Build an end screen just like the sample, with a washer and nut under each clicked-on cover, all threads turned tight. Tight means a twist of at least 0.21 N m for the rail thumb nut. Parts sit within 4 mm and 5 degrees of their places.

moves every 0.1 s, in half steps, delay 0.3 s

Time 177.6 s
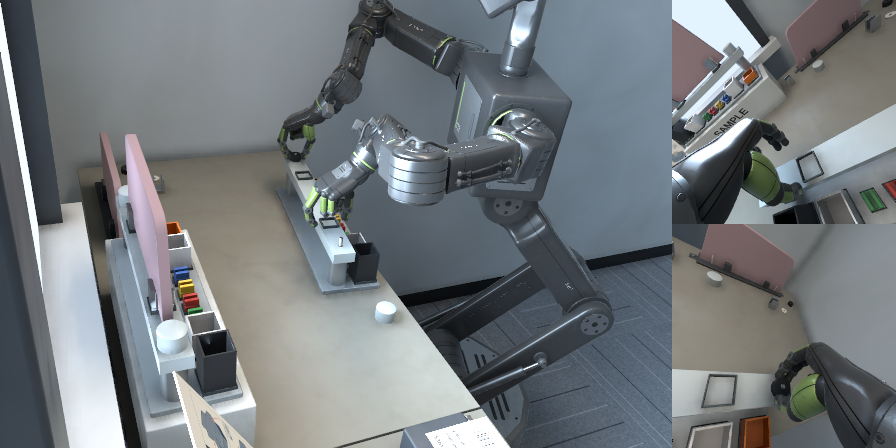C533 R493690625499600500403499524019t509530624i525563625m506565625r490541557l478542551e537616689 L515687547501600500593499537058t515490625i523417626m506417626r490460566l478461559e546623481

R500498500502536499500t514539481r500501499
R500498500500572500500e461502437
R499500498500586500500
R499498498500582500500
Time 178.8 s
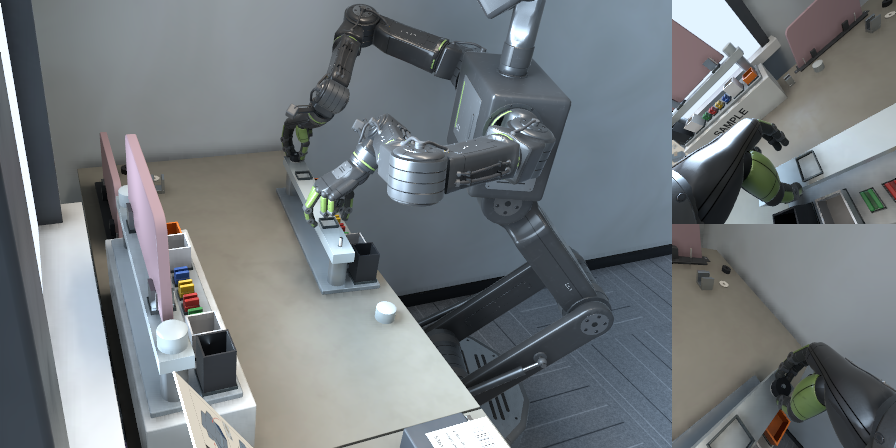C533 R493691625500600501438499578018t508531623i524563624m505566625r490543556l478542551e529618674 L515687547501600500593499537058t515490625i523417626m506417626r490460566l478461559e546623481

R500498500500530500500
R502498499t522540479i496482493
hold
hold
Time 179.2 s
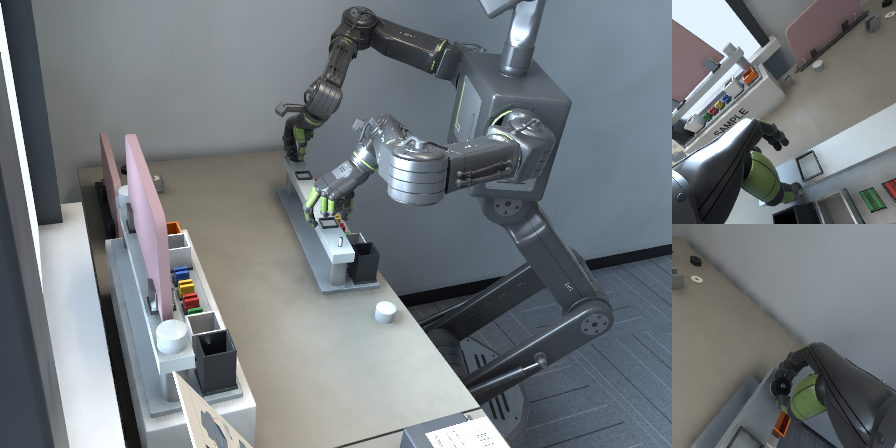C533 R493691625500600501460499591018t508531623i525563624m506566625r490543556l478542551e527620670 L515687547501600500593499537058t515490625i523417626m506417626r490460566l478461559e546623481

Rt513522493i497491497m499488495
Rt499500500i500499500m500499500
Rt500498500i500502500m500502500
R502498499t501496500i500504500m500504500
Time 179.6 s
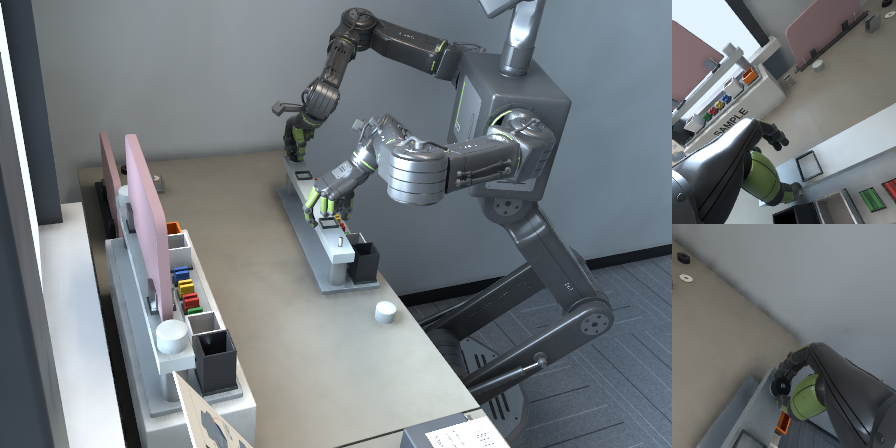C533 R493691625499600500461499592019t508531623i525563624m506566625r490543556l478542551e527620670 L515687547501600500593499537058t515490625i523417626m506417626r490460566l478461559e546623481

Rt504490500i500509500m500507499r500499502l500499501
Rt507490500i499510500m500507499r500498506l501497503
Rt506495501i499505501m500503500r500499504l500499504
Rt505500501i499500501m500498501r500499503l500499503
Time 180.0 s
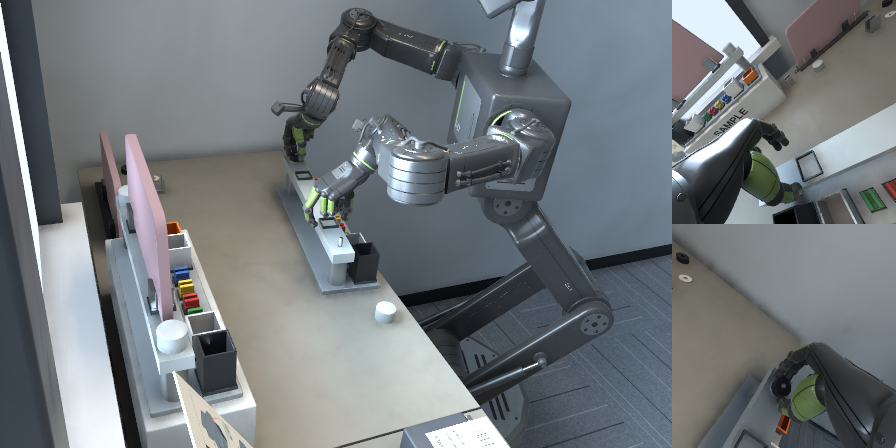C533 R493690625499600500462500592028t507526623i525567625m506571625r490542556l478542551e526620669 L515687547501600500593499537058t515490625i523417626m506417626r490460566l478461559e546623481

Rr500499505l500501504
Rm500498500l501499505
R503496501500476500500r500500504
R504496502500434500500e519480540
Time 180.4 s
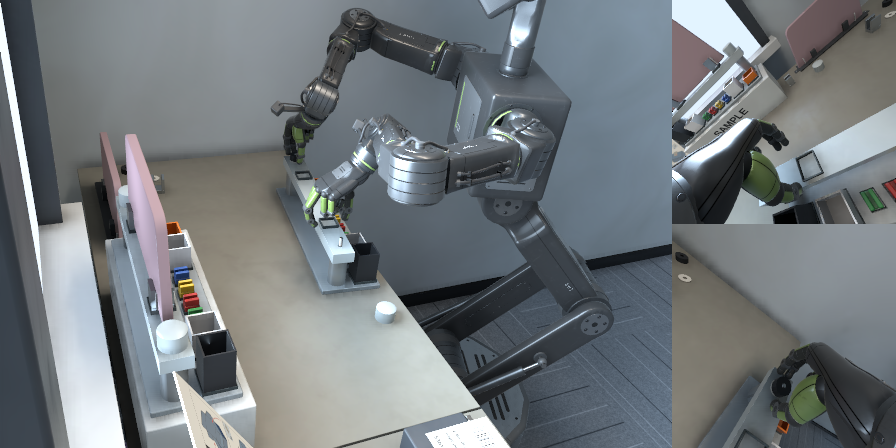C533 R493691625500600500462500592036t514521624i524572626m506573626r490540562l478540555e526620669 L515687547501600500593499537058t515490625i523417626m506417626r490460566l478461559e546623481

R505496504500406500500r500500501
R505498504500396500500
R505498504500396500500e552492588
R504498502498396501500
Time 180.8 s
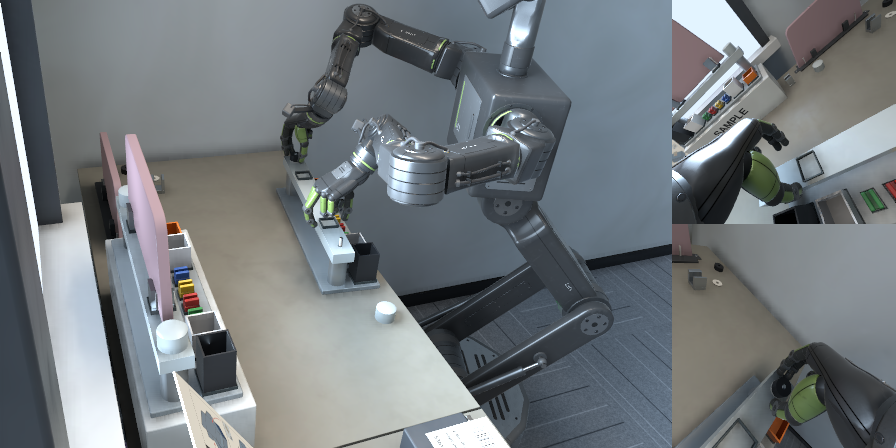C533 R493690625499600500428499569035t514521624i524572626m506572625r490540566l479539559e530617677 L515687547501600500593499537058t515490625i523417626m506417626r490460566l478461559e546623481

R504498502498396501500e563500579
R504498502500398500500
R501496502498418501500t501505500i500494500m500495500
R499498503498458501500
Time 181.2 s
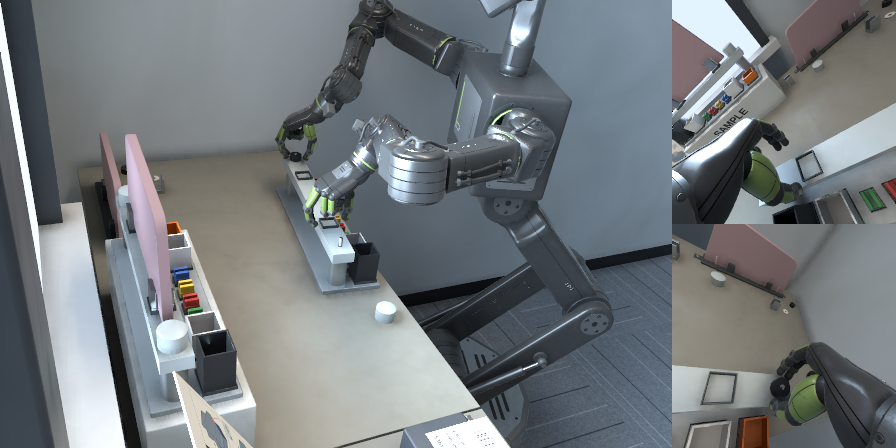C533 R493690625499600500400499499035t514521624i524572626m506572625r490540566l479539559e542616695 L515687547501600500593499537058t515490625i523417626m506417626r490460566l478461559e546623481

Rt500505500i500493500m500495500
Rt500504500i500493500m500495500
Rt500504500i500499500m500495500
Rt500501500i499497499m500499500
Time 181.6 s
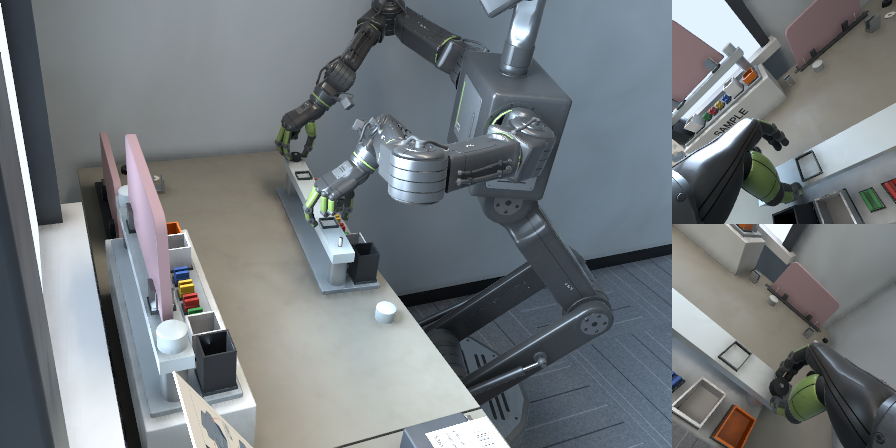C533 R493690626499600500408499462026t515526624i524566626m506568625r490540566l479539559e548617701 L515687547501600500593499537058t515490625i523417626m506417626r490460566l478461559e546623481

Rt501515496i498491497m500494497r500500499l500500499
Rt503529489i497483494m499487493r500500497l500500497
Rt504535485i497480493m499483492l501500497
Rt504534485i497480492m499483492r500500497
R502498499t504535484i497479492m499482492r500500497l501501497
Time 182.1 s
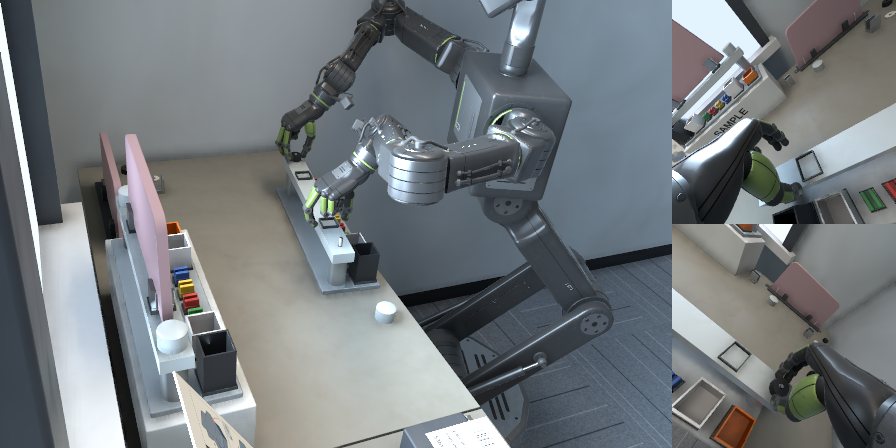C533 R493690626499600500407499462021t515529624i524564626m506565625r490540565l479539558e548617701 L515687547501600500593499537058t515490625i523417626m506417626r490460566l478461559e546623481

hold
Rt504535484r500500497
Rr500500497l500500498
R502500499500516500500
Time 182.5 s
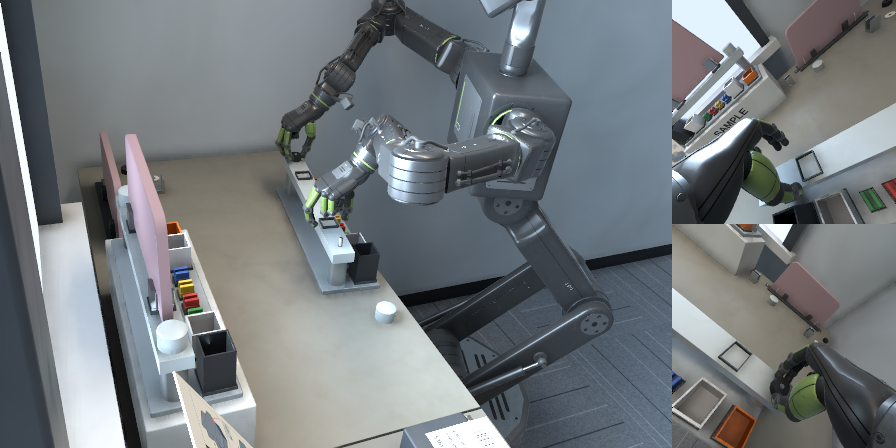C533 R493690626499600500407499462019t515530624i525563625m505565625r490540561l479540554e548617701 L515687547501600500593499537058t515490625i523417626m506417626r490460566l478461559e546623481

R502500499500550500500e475496473
R502500499500576500500r500501498l500501499
R502500499502586499500t508538481i495479491m500479490l500501499
R500498500500572500500t511538482i495480492l500501499
R501498502500538500500t516537482r499501499l500501499
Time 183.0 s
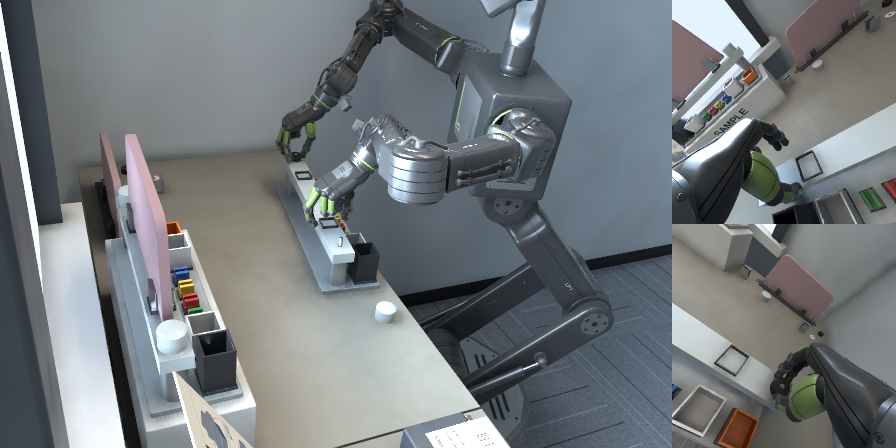C533 R493690625499600500401499485019t511530624i525562625m505565625r491540558l479540553e543616696 L515687547501600500593499537058t515490625i523417626m506417626r490460566l478461559e546624481

Rt520537482i496483493m498477490
hold
Rt522537482m499477489r500502499
Rt513522493i496491496m502487494r500501500
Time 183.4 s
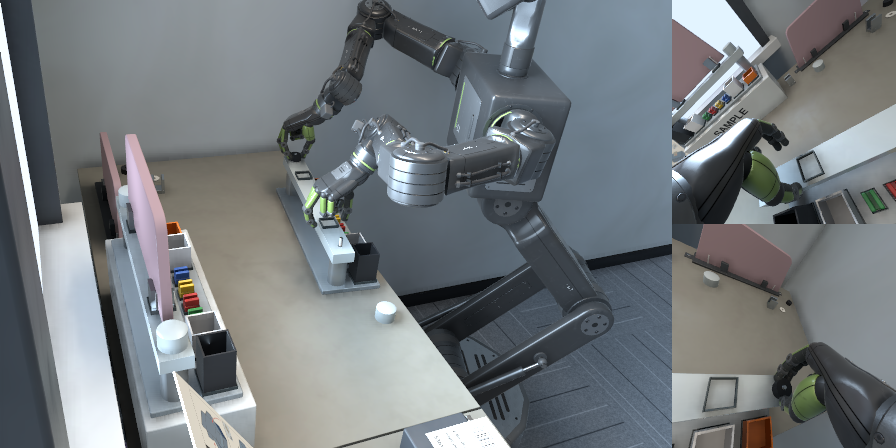C533 R493691625499600500403499524016t503531622i525558624m507566625r490541557l478541551e538617689 L515687547501600500593499537058t515490625i523417626m506417626r490460566l478461559e546624481

Rt501502500i499499500m502499500r500499500
Rt499498500i499501500m500502500
Rt500496500i500503500m500504500r500499500
Rt503490500i500511499m500508499r500500502l500499501
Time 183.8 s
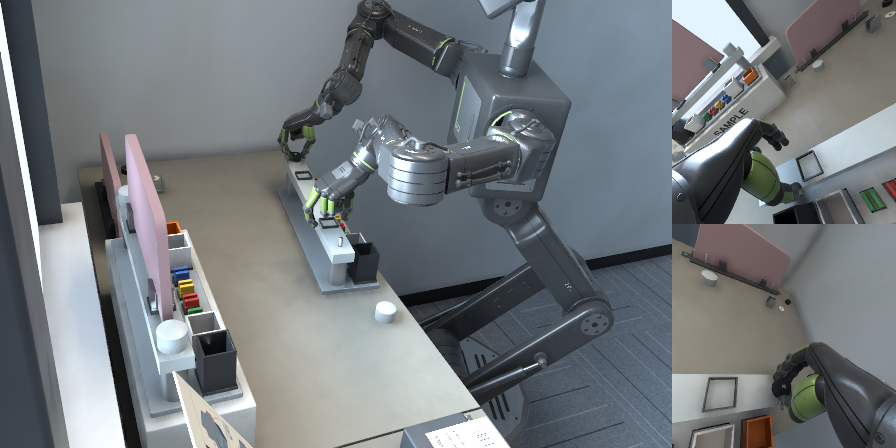C533 R493691625499600500403499525016t504532622i526559625m505566625r490542556l478542551e538617689 L515687547501600500593499537058t515490625i523417626m506417626r490460566l478461559e546624481

Rt508490502i500513500m501509500r500499505l500499504
Rt509494502i497513500m501505500l500499503
Rt508499501i497504500m501498500l501499505
Ri498499500r500500502l500500503
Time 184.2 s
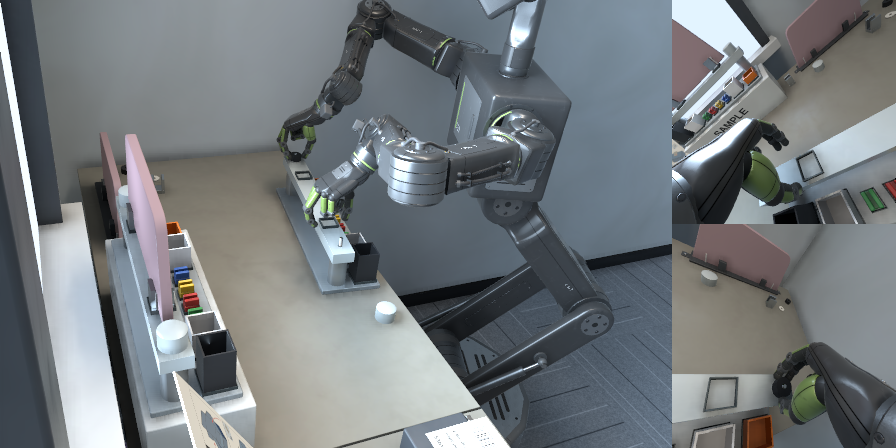C533 R493691625499600500403499525029t505525623i527566625m505573625r490541557l478541552e538617689 L515687547501600500593499537058t515490625i523417626m506417626r490460566l478461559e546624481

R502496499r500500502l500500503
R502496499500484500500t501500500r500500502l500500502
R503496501500450500500m500499500r500500502e530496538
R502496503500424500500t501500500r500500502
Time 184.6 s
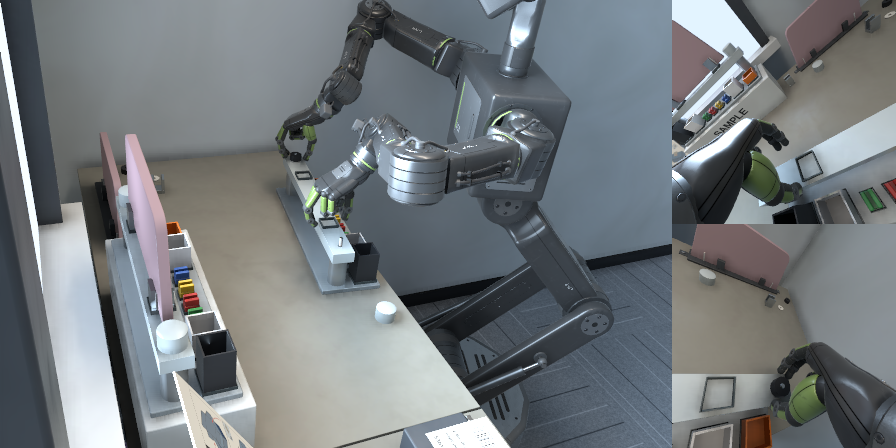C533 R493691625499600500403499525036t514522624i524573625m506573625r490540562l478540557e538617689 L515687547501600500593499537058t515490625i523417626m506417626r490460566l478461559e546624481

R503498505500414500500r500500502l501500501e549498552
R504500502498428501500t501504500i500497500m500495500r500500502l501499501
R502496499498462501500
Ri500497500m500495500
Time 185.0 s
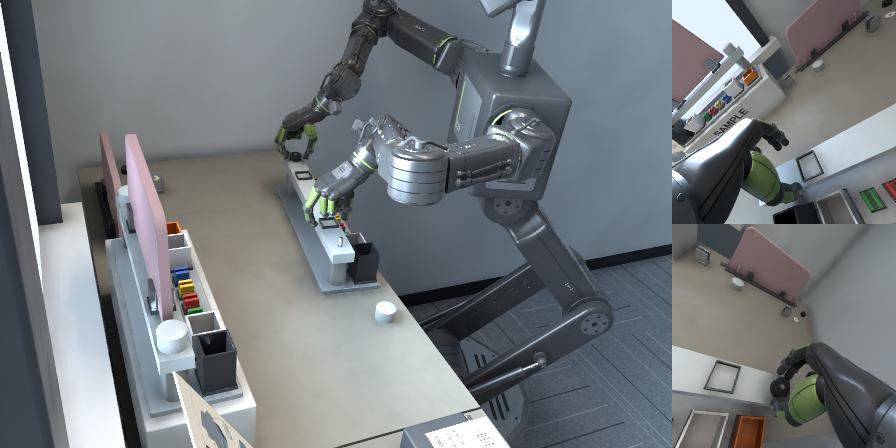C533 R493690626500600500401500486035t514522624i524572625m506572625r490540564l478540558e545616698 L515687547501600500593499537058t515490625i523417626m506417626r490460566l478461559e546623481

Rt500503500i500497500m500495500
Rt500503500i500497500m500495500
Ri500497501m500501500
Rt500499500i500497500
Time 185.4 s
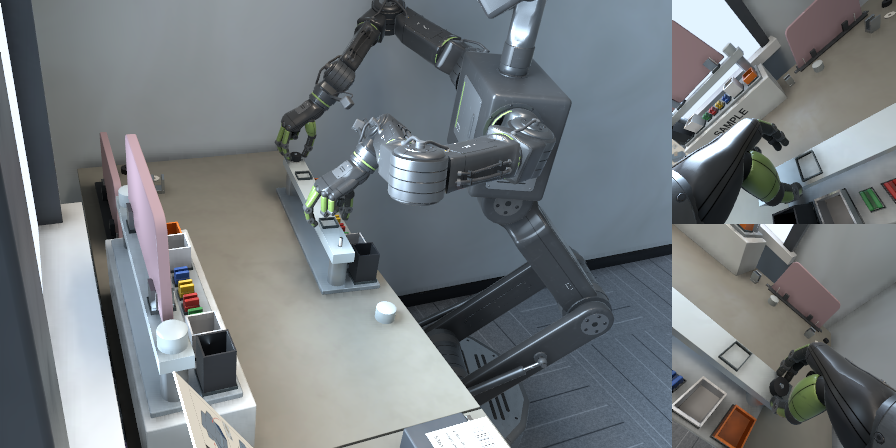C533 R493690626500600500408500462028t515525624i524569625m506568625r490540566l479539559e548616701 L515687547501600500593499537058t515490625i523417626m506417626r490460566l478461559e546624481

Rt500498500i500496500
Rt500499500i500499500m500499500
Rt501513497i499494498m500493497r500501499l500500499
Rt503528491i498487496m499486495r500500497l500500498
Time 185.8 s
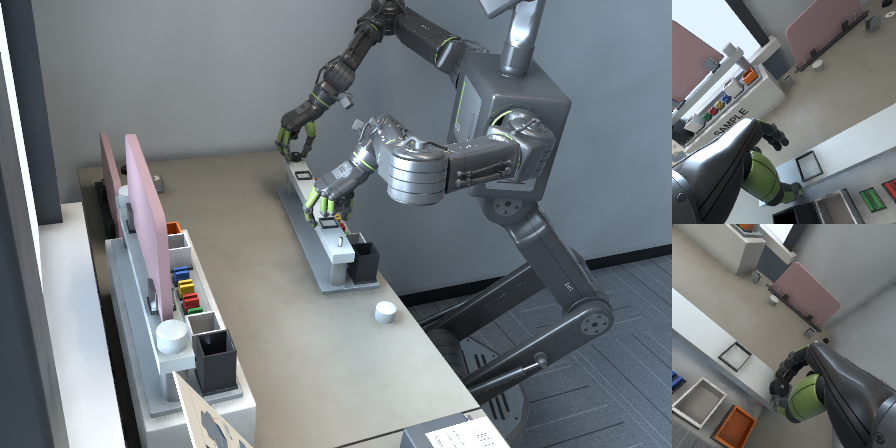C533 R493690626500600500408500462025t515527624i524566625m506567626r490540566l479539559e548616701 L515687547501600500593499537058t515490625i523417626m506417626r490460566l478461559e546624481

Rt504534486i497483494m499483493l501500497
R503498501t502527490i498486495m499486494r500500497
Rt502527490i497486495m500485494r500500497l501501497
Rt502528489i498485495r500500497
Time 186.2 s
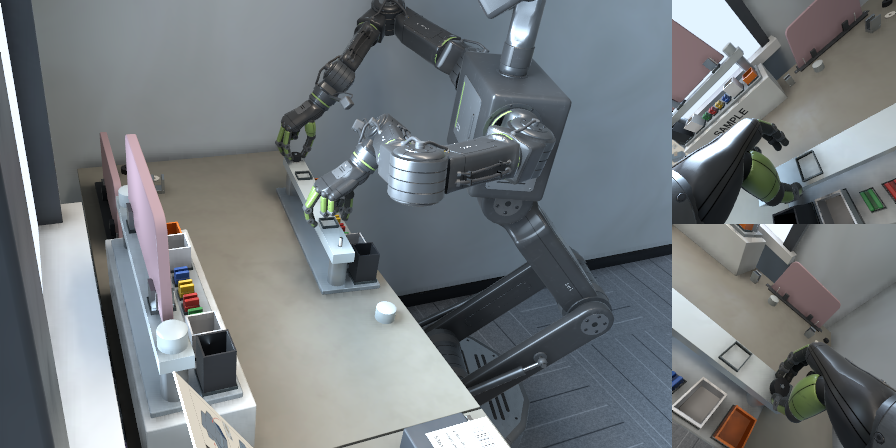C533 R493690626500600500408500462020t516530624i524563625m506565625r490540564l479539558e548616701 L515687547501600500593499537058t515490625i523417626m506417626r490460566l478461559e546624481

R501500502r500500497l500500498
R502500499500516500500t503529488r500500497l500500498
R502500499500550500500t503532486i497484494m498483493l500500498
R502500499500576500500t504535484i496482493m498481491r500501498l500501498e457498456
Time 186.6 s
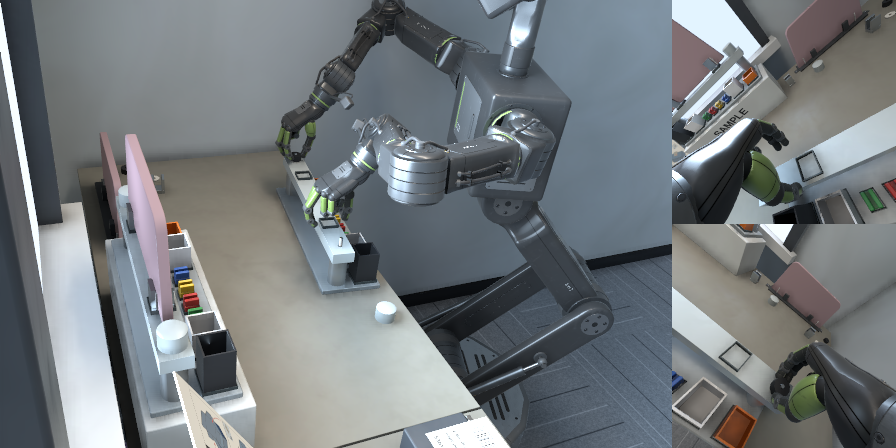C533 R493690626500600500408500462020t516530624i524563625m507565625r490540561l479540555e548617701 L515687547501600500593499537058t515490625i523417626m506417626r490460566l478461559e546624481

R500500500501586502500t507537482i496482493m498479490
R501500502503572501500t511537483m499477490l500501499
R500498504502540499500t516537483i496485494r499501499l500501499
R501498506t519536483m499477489
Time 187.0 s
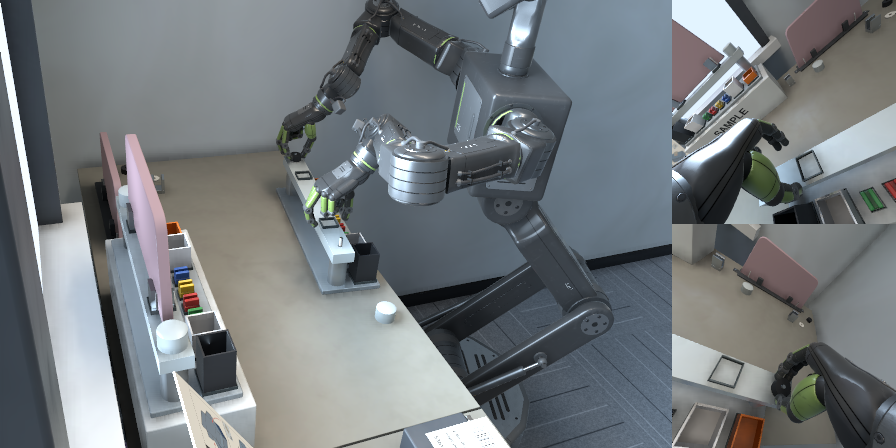C533 R493690625499600499400499508018t507531623i525560624m506567625r490540558l479540552e540617693 L515687547501600500593499537058t515490625i523417626m506417626r490460566l478461559e546623481

R504498507500504500500t521537482r500501499l500501499
hold
Rt522537482m498476489r500502499
R501498506t514522493i498492497m499486495r500501500
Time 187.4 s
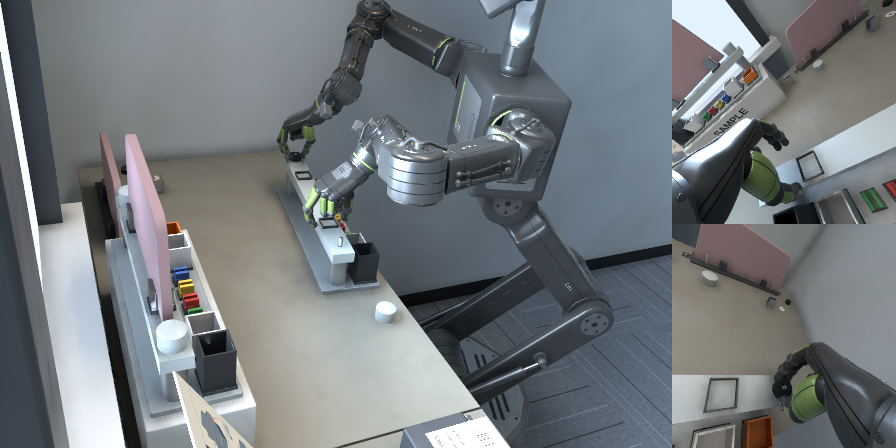C533 R493690624499600500403499525016t504531622i525558624m507567625r490541557l478541551e537617689 L515687547501600500593499537058t515490625i523417626m506417626r490460566l478461559e546623481

Rt501502500i500499500m500498500r500499500
Rt500498500i500502500m500502500
Rt500496500i500504500m500504500
Rt503491500i501510500m500507499r500499502l500499501
Rt509490501i500512500m499507499r499501504l500500503
Rt509494502i499512501m499502500r500499505l500499504
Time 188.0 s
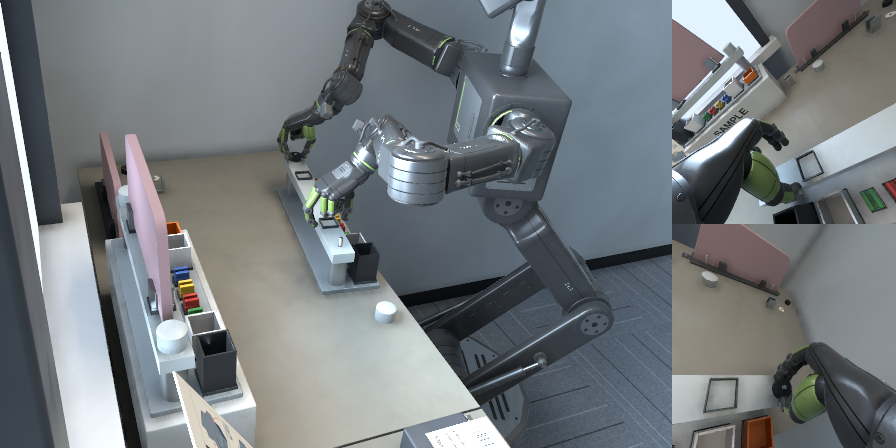C533 R493690624498600500403499525019t503530622i526559624m507569626r490541556l478542551e537617689 L515687547501600500593499537058t515490625i523417626m506417626r490460566l478461559e546623481

Rt507499501i498505501m499497500l501498506
Rt504501501i498500501r500500502
Rr500500502l500499502
R503496501500484500500r500500502l500500502
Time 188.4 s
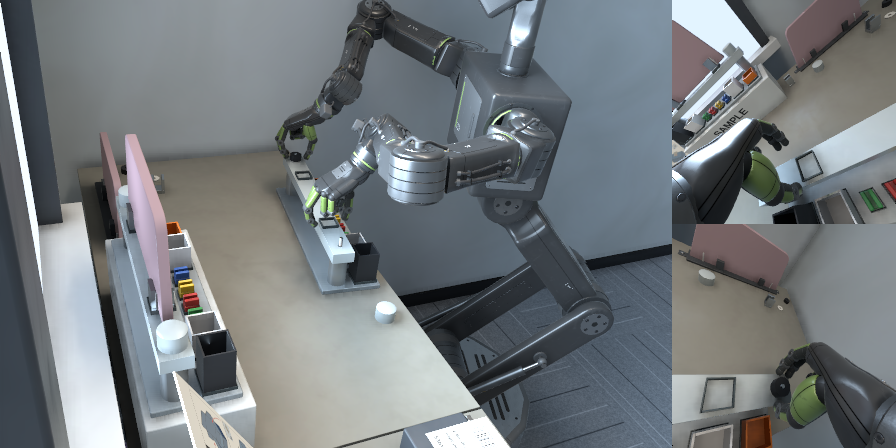C533 R493690625499600500403499526038t510521623i526572625m507576625r490541560l478541554e537617689 L515687547501600500593499537058t515490625i523417626m506417626r490460566l478461559e546623481

R503496501500450500500t501500500r500500502e530494535
R504498502500422500500r500500502
R504496502500412500500r500500502
R502496503498428501500t501505500i500494500m500495500r500500502
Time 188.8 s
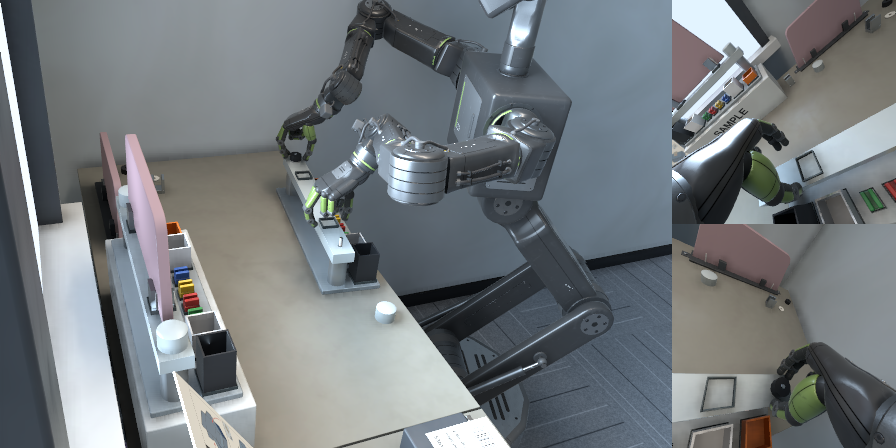C533 R493690625499600500402499521035t514521624i524572626m506572625r490540563l478539558e538617690 L515687547501600500593499537058t515490625i523417626m506417626r490460566l478461559e546623481

R500498500498464501500
Ri500494500m500495500
Rt500504500i500494500m500495500
R502498499500500500500i500494500m500495500
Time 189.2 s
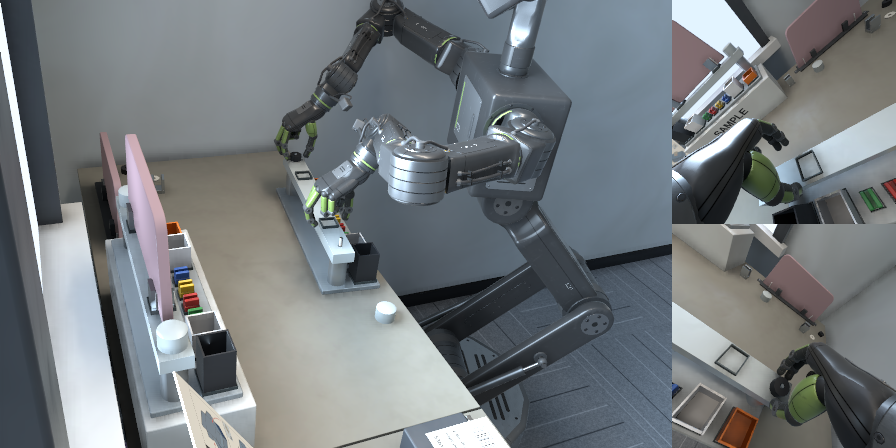C533 R493690626499600500406499466033t515522624i524571626m506571625r490540565l478539559e547617700 L515687547501600500593499537058t515490625i523417626m506417626r490460566l478461559e546623481

R503498501t500499500i500498500m500499500
Rt501514496i499493497m500494497r500500499
Rt503529489i498486494m499487493r500500497l500500498
Rt505540481i497479491m499481490l501500497
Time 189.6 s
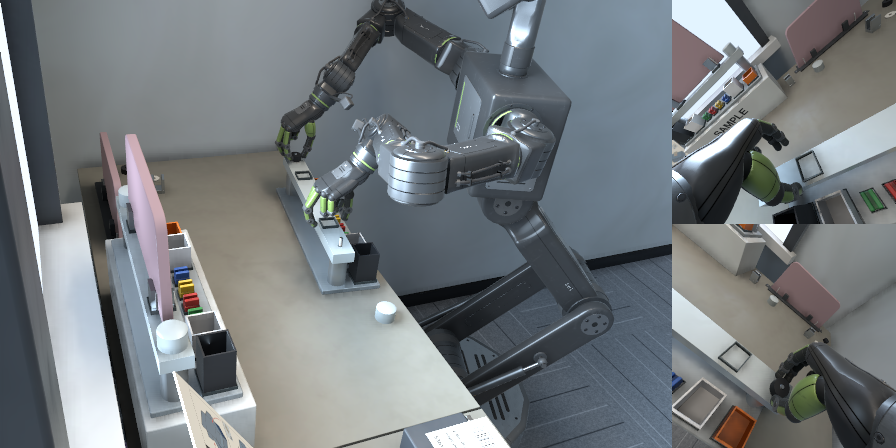C533 R493690626499600500408499462023t515526625i524564626m506565626r490540566l478540559e548617701 L515687547501600500593499537058t515490625i523417626m506417626r490460566l478461559e546623481

Rt504538482m499481491r500500497
Ri496480492m500481491r500500497l501501498
Rr500500497l500500498
Rr500500497l500500498
R502498499
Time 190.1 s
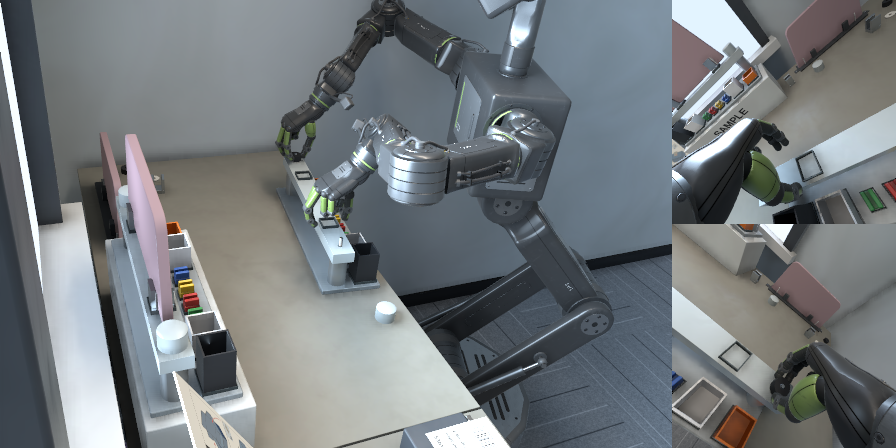C533 R493691626499600500408499462019t516530623i526562625m505565625r490540563l479540557e548617701 L515687547501600500593499537058t515490625i523417626m506417626r490460566l478461559e546623481

R502498499500516500500r500501497l500501498e490496492
R502498499500550500500
R502498499500576500500e459500459
R502498499500586500500t507537482m497479490r499501498l500501498
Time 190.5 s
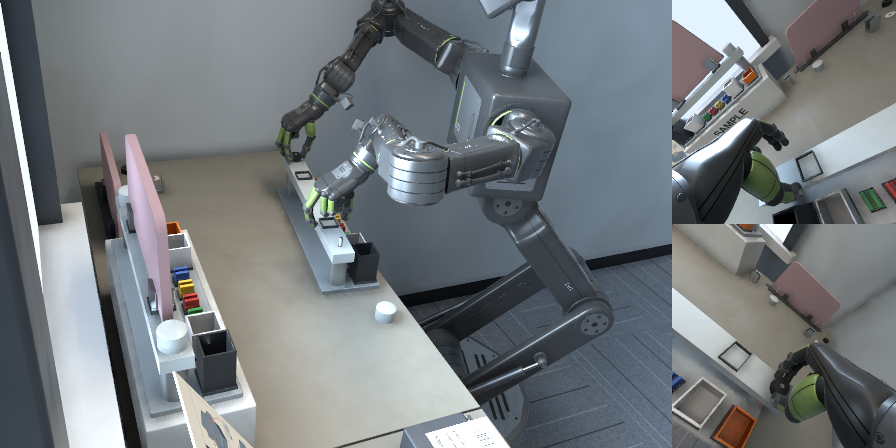C533 R493691626499600500407499463019t516530624i525562625m507565625r490540559l479540554e547617700 L515687547501600500593499537058t515490625i523417626m506417626r490460566l478461559e546623481

R501498502501572502500t512537483i495483493m497477490
R500498504503540501500
Rt520536483m500476489r500502499
hold
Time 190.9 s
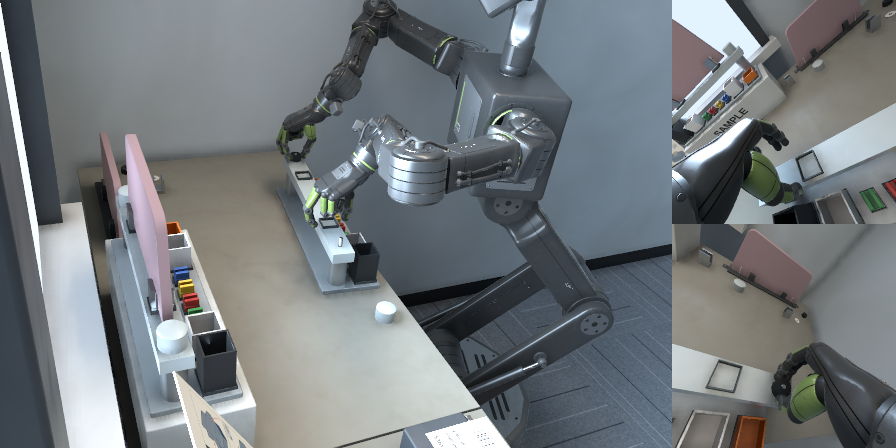C533 R493691625499600499401499515016t505531622i525559624m506567625r490541557l478541552e538618691 L515687547501600500593499537058t515490625i523417626m506417626r490460566l478461559e546623481

Rt523537482
Rt514522493i497492497m494484494
R501496506499502498500t501502500i500499500m497497500r500499500
Rt500498500i500502500m498502500e502492499
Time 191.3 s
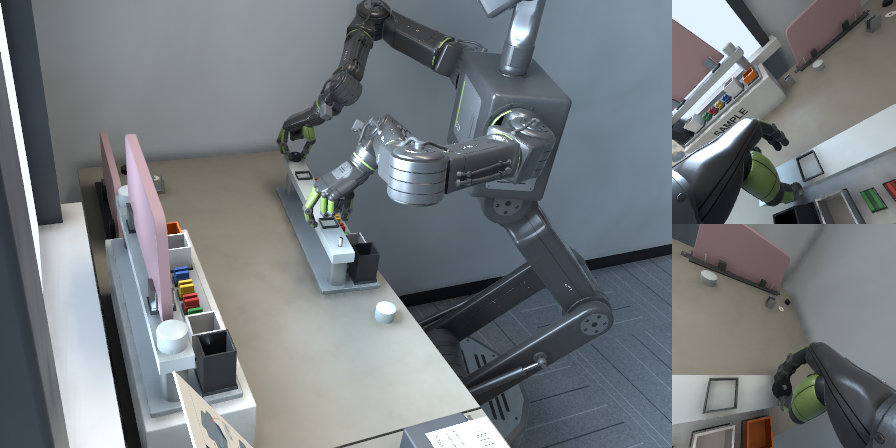C533 R493691624498600500403498525016t504531622i525558624m512567625r490543556l478542551e537618689 L515687547501600500593499537058t515490625i523417626m506417626r490460566l478461559e546623481

Rt500496500i500504500m500503500
Rt504491500i500511500m499508499r500499502l500499501
Rt508491501i499513500m498507499r500499504l500499504
R503498505t509495502i498512501m497504500r500497505l500499503
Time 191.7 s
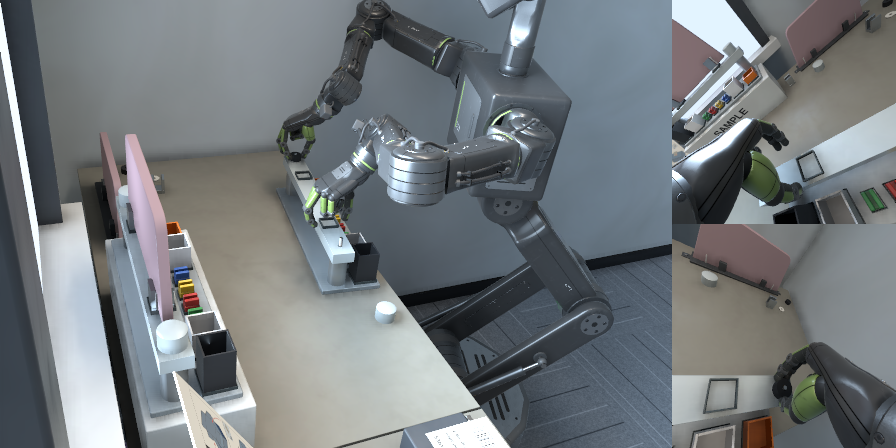C533 R493690624499600500403499525019t502529622i525559624m510569626r490542556l478542551e537617689 L515687547501600500593499537058t515490625i523417626m506417626r490460566l478461559e546623481

Rt507499502i499504501m498497500r500499506l501499505
Rt505501501m498496500l500500503
Ri500498500r500501503l500500503
R502496499500484500500r500500502
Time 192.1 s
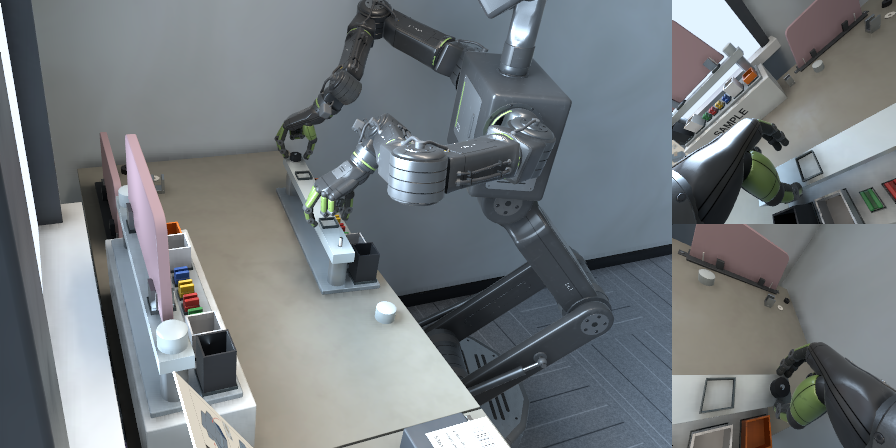C533 R493690626499600500403499526039t511521624i524574625m508576625r490540560l478540554e538617689 L515687547501600500593499537058t515490625i523417626m506417626r490460566l478461559e546623481

R503496501500450500500r500500502l500500501
R502498503500422500500r500500502l501500501e547500556
R503498505500414500500l501499502
R501496502498430501500t501504500i500495500m500495500
